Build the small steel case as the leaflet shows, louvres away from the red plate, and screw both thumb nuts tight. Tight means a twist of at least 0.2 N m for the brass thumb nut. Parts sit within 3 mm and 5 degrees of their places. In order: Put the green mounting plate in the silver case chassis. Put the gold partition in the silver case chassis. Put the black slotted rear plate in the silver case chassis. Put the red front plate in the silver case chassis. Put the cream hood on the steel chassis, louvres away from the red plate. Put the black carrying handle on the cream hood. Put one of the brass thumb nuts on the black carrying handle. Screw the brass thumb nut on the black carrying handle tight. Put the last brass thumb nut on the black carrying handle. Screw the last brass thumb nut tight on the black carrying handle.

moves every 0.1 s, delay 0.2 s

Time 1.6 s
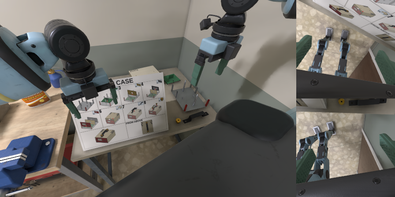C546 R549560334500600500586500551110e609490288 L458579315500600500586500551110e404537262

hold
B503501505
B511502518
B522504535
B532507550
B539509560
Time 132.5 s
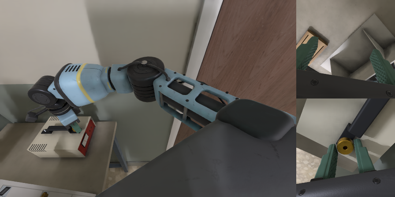C546 R423616320500600500430500571030e499550317 L383565241500600500586500551090e369538169

R501500498500550500500
R501500497500555500500
R501500497500556500500e500497501
R500500497500558500500
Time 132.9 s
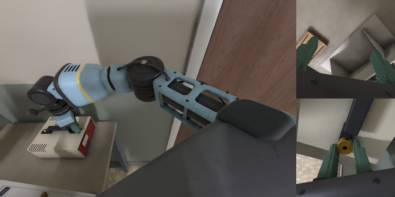C546 R423616320500600501455500589025e499549317 L383565240500600500586500551090e369538169

R500499497500559500500
R499499497500559501500e499496499
R498499497500559501500
R498499498500546500500
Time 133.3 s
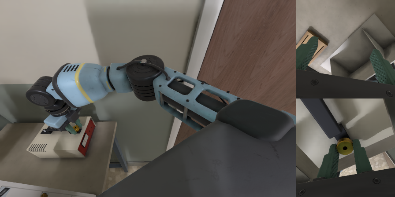C546 R423615318501600500538500593025e499549317 L383565240500600500586500551090e369537169

R499500499500522500500
R499500499500507500500
hold
hold
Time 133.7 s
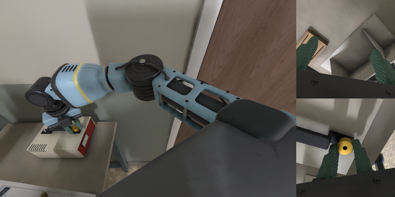C546 R423616318500600500585500552026e499548317 L383565240500600500586500551090e369538169

R500500500500484500515
R501500500500467500505e502499501
R501500501500454500500
R501500503500446500500
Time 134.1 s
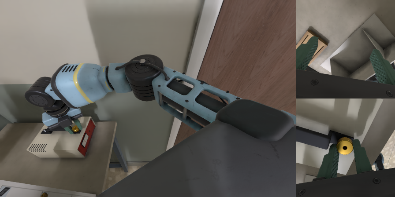C546 R423616318500600500581500559026e499548317 L383565240500600500586500551090e369538169

R501501503500444500500e501501502
R501500503500444500500
R500499502500444500500
R499500502500445500500e499501499
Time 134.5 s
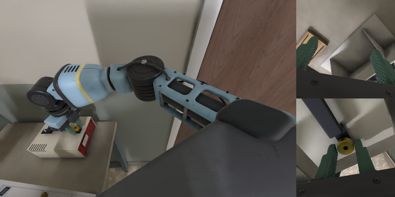C546 R423616319500600500518500598030e499549317 L383565240500600500586500551090e369538169

R499500502500445500500
R498499502500445500470
R499501501500472500500
R500500500500511500500
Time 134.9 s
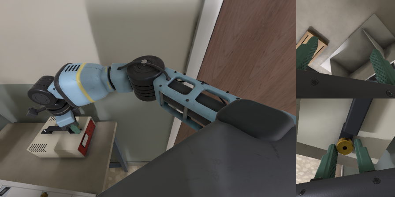C546 R423616320500600500439500579030e499549318 L383565240500600500586500551090e369538169

R501500499500537500500e500496501
R501500498501550500500
R501500498500555500500
R500500497500556500500e500497500
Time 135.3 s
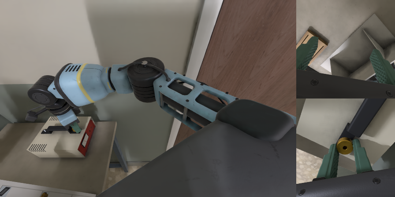C546 R423616320500600500432500573025e499550318 L383565240500600500586500551090e369538169

R500500497500557500500
R500500497500559500500
R499500497500559500500e499497498
R498500498500559500500
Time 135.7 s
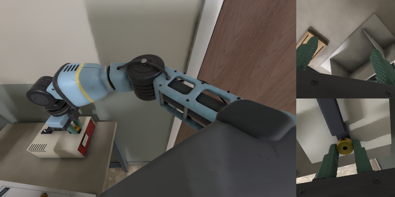C546 R423615318500600500518500598025e499548317 L383565240500600500586500551090e369537169

R498500498500546500500
R499500499500522500500
hold
hold
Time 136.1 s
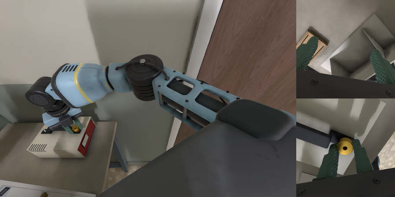C546 R423616318500600500583500555026e499548317 L383565240500600500586500551090e369538169

R500500500500485500514
R501500500500468500505e502499501
R501500501500454500500
R501500503500446500500
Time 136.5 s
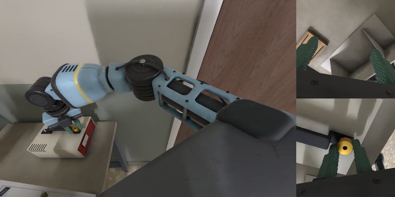C546 R423616318501600500585500553025e499548317 L383565240500600500586500551090e369538169

R501501503500443500500e502501502
R501500503500448500470
R500500501500480500500
R500500499500517500500
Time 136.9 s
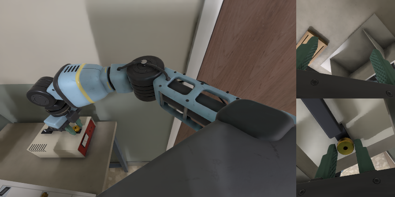C546 R423616319500600500529500596030e499549318 L383565240500600500586500551090e369538169

R500500498500542500500e499497499
R499500497500554500500
R498500498500558500500
R498500498500557500500e498497498
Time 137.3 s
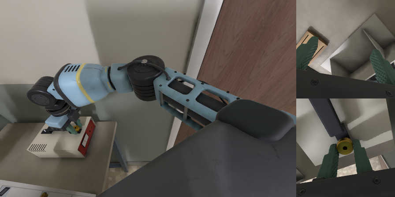C546 R423616319500600500528500596025e499549318 L383565240500600500586500551090e369538169

R499500498500537500500
R499500499500514500500
hold
R500500500500501500500
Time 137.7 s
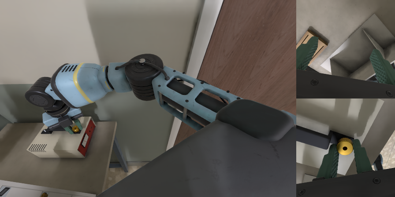C546 R423616318500600500585500553026e499548317 L383565240500600500586500551090e369538169

hold
R500500500500501500515 L499500499500500500466
R500500500500501500505 L496500494500499500500
R499499500 L492500487500498500500
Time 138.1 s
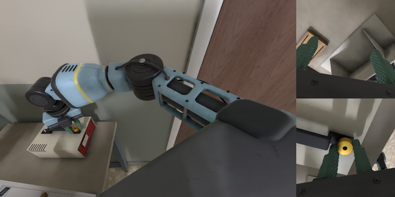C546 R423616318500600500586500551025e499548317 L383565240500600500586500551090e369537169

R499492499 L484500476500496500500
R500484499 L478500466500494500500
R500484500 L481500470500494500500
R500491500 L488500481500495500500
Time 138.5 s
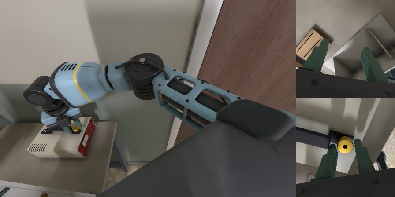C546 R423614317501600500587500550030e499547317 L378565232500600500584500555056e371540163

R500496501 L492501488499496500500
R500496501 L492500489499496500500
R500496500 L492500488500495500500
R500496499 L492500487500495500500
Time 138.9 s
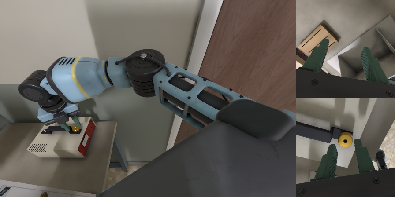C546 R423610318500600500587500550030e499545317 L372565224500600500579500561056e374544155

R500496500e500500500 L492500488500496500500e506499489
R500496500e501496500 L492500488500496500500e507497488
R500497501 L489500483500492501500e510497484
R500498500 L477499465500481501500e518499473
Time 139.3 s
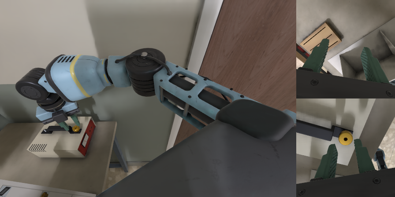C545 R423608318500600500587500550030e499544317 L369565219501600500575499566056e376545151

L467500449500471500500e525498466
L464501443500467499500e530490464
R500499500 L465500445500467500500e530478470
L466500447499468500500e530471475
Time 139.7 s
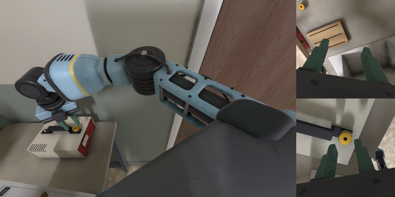C546 R423607318500600500587500550030e499543317 L358565202500600500550499587056e384544140

L467501449499469501500e527466482
L468504451500470501500e523467489
L472512457500472501500e515480494
L479527469500478501500
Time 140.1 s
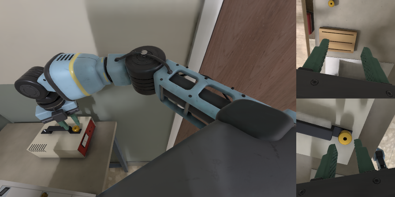C546 R423607318500600500587500550030e499543317 L345565182501600500510500600056e396532129

L486541481500484501500
L493556491500488500500
L498565497500490500500
L500566500500492500500
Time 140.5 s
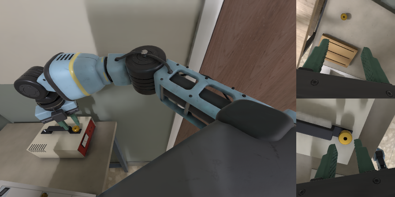C546 R423607318500600500587500550030e499543317 L335579167500600500473500596056e401528127

L501563500500493500500
L501557500500494501500
L500548500500495501500e491511504
L500534501500496500500
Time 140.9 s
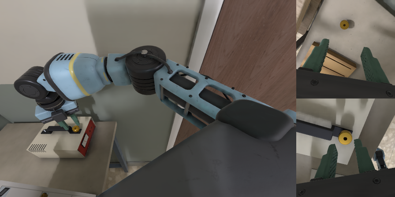C546 R423607318500600500587500550030e499543317 L335604166501600500463500593056e399531127

L500520500
L500509499500499500500
L500502500
hold
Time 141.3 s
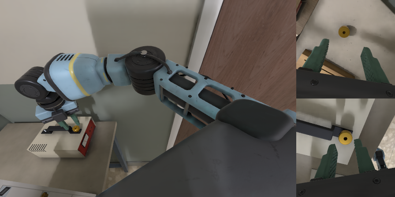C546 R423607318500600500587500550030e499543317 L335621167500600500457500590056e395535129

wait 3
R500501500
hold
hold
L500501500
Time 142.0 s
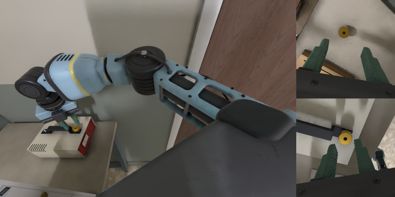C546 R423607318500600500587500550030e499543317 L335621167500600500457500590056e395535129

L501508499
L501516499
L501526498
L501532498
L501530498
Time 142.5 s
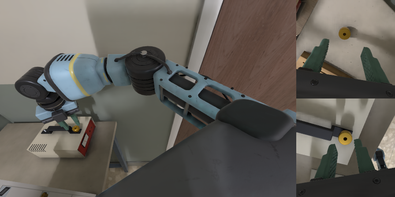C546 R423607318500600500587500550030e499543317 L335623167500600500457500590056e394536130

L501524500
R501500501 L500518500
L500512500
hold
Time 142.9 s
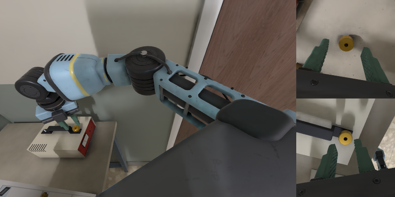C546 R423607318500600500587500550030e499543317 L336637166500600500457500590056e390538133

L500501500
L500500500500500500460
L500500500500500500460
L500500500500500500460
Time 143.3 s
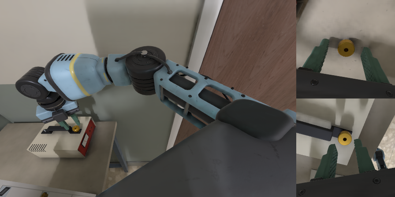C546 R423607318500600500587500550030e499543317 L336640166500600500457500590056e389539134

L500500500500500500462
hold
hold
hold
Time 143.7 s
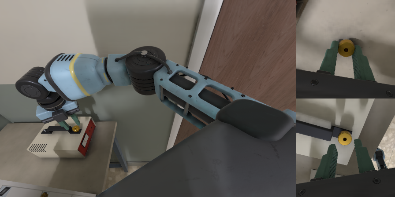C546 R423607318500600500587500550030e499543317 L336640166500600500457500590025e389539134

hold
Re500495500
Re499488498
Re497483495
Re497482493
Re496483493
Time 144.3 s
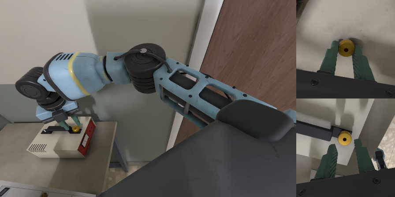C546 R423607318500600500587500550030e499540317 L336640166500600500457500590025e389539134

Re496484492
Re496485492
R500499500e497487493
hold
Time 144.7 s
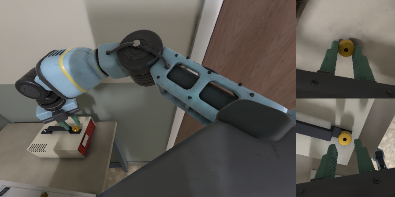C546 R423607318500600500587500550030e497533314 L336640166500600500457500590025e389539134

hold
L500500500
hold
hold
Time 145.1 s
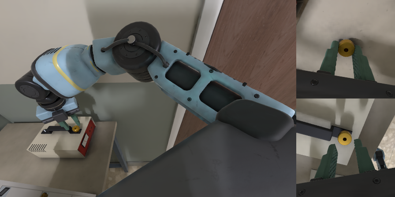C546 R423607318500600500587500550030e496530312 L336640166500600500457500590025e389539134

R504497500 L500497500
R510494500e512495510 L500493500
R521486501e522487517 L503488507500503500500
R534479501 L506484516500508500500
R546471502 L510481529500514500500e502499498
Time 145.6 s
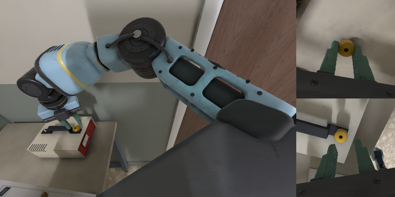C545 R426605318500600500587500550030e499529314 L336638166500600500457500590025e390539134

R555467502 L514481541499520500500e498501502
R557464501 L517482552500525500500e492503508
R556465501 L520485557500528500500e488506512
R555465501 L520485560500529500500e484509516
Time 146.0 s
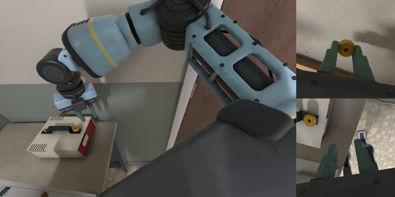C545 R444594319500600501587500550030e517515323 L340631178500600500476500597025e390538134

R555466501 L519485560500529500500e481512521
R555466501 L520485559500529500500
R555467501e557486497 L521486559500529500500
R556465502e560487492 L520484560500528500500
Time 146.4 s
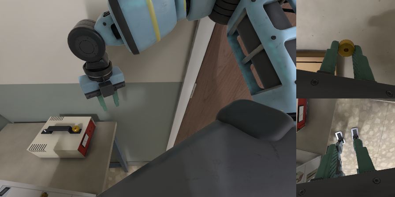C545 R471577319499600501587500550030e542503326 L349623207500600500525500597025e384542140

R559466501e563499494 L520485560500528499500
R560472501499499499500e563514498 L520485561500530499500
R560481502e561525499 L521484564500531500500
R561492503e558531496 L521485563500530500500
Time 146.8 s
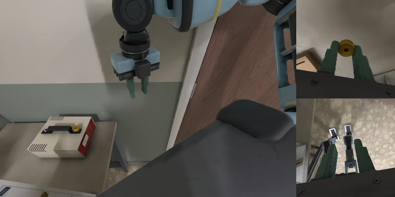C545 R495563319499600500586500550030e569499324 L358617233500600500564500577025e374548156

R562500502e560532489 L521485561501530500500
R563504501e559539485 L520484560501529500500
R564507501e555549483 L520485559500528500500
R565509502e553552476 L521486560500529500500
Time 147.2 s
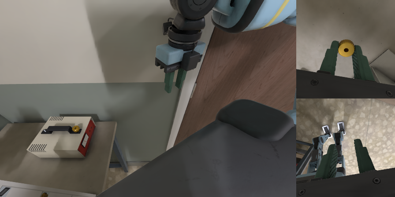C546 R522560320499600500586501551030e596511322 L367610260500600500592500540025e367554179

R565509502e547553471 L521486560500529501500
R549506501 L515489544501522501500
R527503500 L508495522501511500500
R511500499 L501498508501504500500
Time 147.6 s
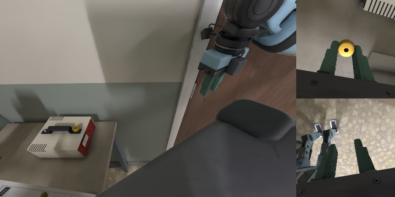C546 R549564321499600500586501551030e619534311 L376604286500600500600500498025e367556206

R506501499 L500500505500503500500
R507501500 L502500506500503500500
R508501501 L503499507500503500500
R508501501 L502498506500503500500
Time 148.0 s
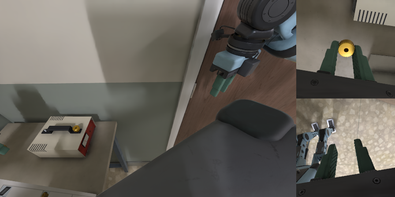C545 R555564321500600500586500551030e624540307 L378603290500600500599500490025e369556214

R507501500 L502499506500503500500
R507501500 L502499506500502500500
R507501501 L502499506500502500500
R507501501 L502499506500503500500
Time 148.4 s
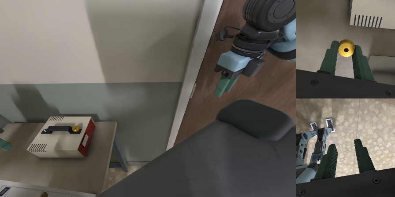C546 R558564321500600500586500551030e625543305 L379603293500600500599500486025e369555216

R507501500 L502499506500503500500
R507501500 L502499506500503500500
R506502500e506500491 L502499506500503500500e502500504
R507501500e507497489 L502500506500503500500e502496506
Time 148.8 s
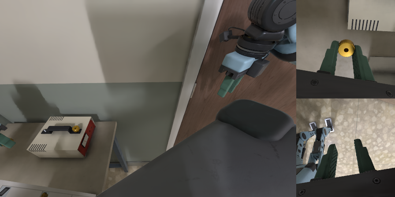C546 R561565321500600500586500551030e627545303 L380602296500600500598500481025e370555219

R508501500e506496488 L502499506500503500500
R510501500e506498488 L502499506500503500500
R509501500e505499489 L502499507500503500500
R507501500 L502500506500503500500
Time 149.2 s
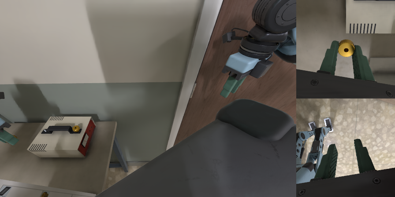C546 R564566321500600500586500551030e629546300 L380602299500600500597500477025e371555222

R512501501 L504499512501506500500
R528503501 L510500530501514500500
R539505501 L515503542500520501500
R534505501e513501465 L514506537500517501500
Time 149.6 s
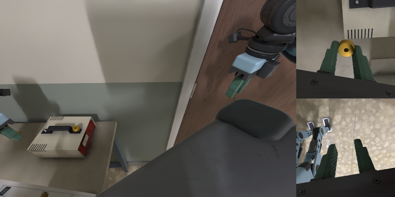C546 R568566321500600500586500551030e631546295 L381602302500600500596500471025e372554225

R521503501e508494475 L509510525500511500500
Re504495488 L503510512500506500500
R500499499 L500507503
L500504500
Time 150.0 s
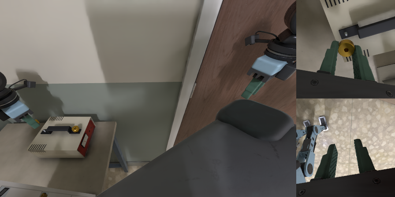C546 R582567321500600500586500551030e637546280 L387605317500600500586500448025e380555240

hold
hold
hold
L499502500
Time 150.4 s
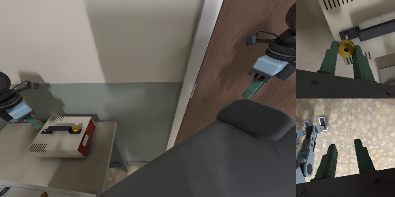C546 R582567321500600500586500551030e637546280 L387606318500600500585500447025e381556241

L500505500
L501509499
L501512499
L500513499
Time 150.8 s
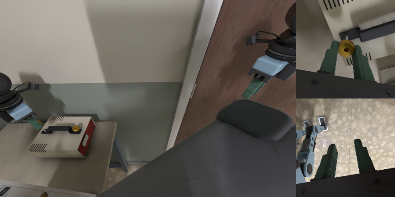C546 R582567321500600500586500551030e637546280 L387608318500600500585500448025e381556241

L500512499
L500510499
L500508500
L500506500
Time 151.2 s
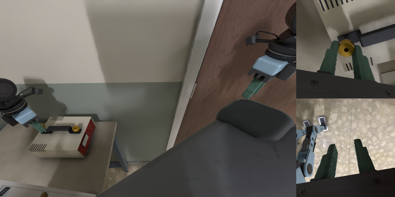C546 R582567321500600500586500551030e637546280 L387613317500600500585500448025e381559240

L500504500
hold
hold
L499501500500516500500
L498501501500534500500e500496501
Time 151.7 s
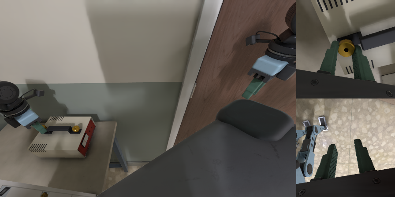C546 R582567321500600500586500551030e637546280 L387616317500600500585500448025e381560240

L498501502500545500500
L498501502500552500500
L498501503500555500500
L499501503500555500500e501496502
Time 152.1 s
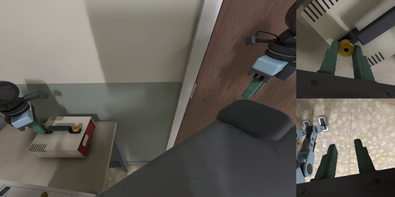C546 R582567321500600500586500551030e637546280 L387616317500600500563500422025e381559241

L499501503500556500500
L500500503500558500500
L500500503501559500500
L501500503501556500514e501496502
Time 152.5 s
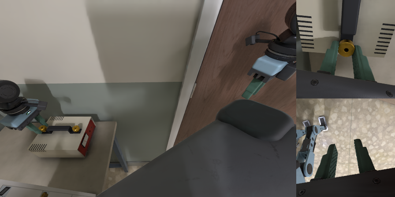C545 R582567321500600500586500551030e637546280 L387616318500600500475500403025e382558242

R500500500 L500500502500525500505
L500500500500486500500
L500500499500460500500
L499499498501447500500
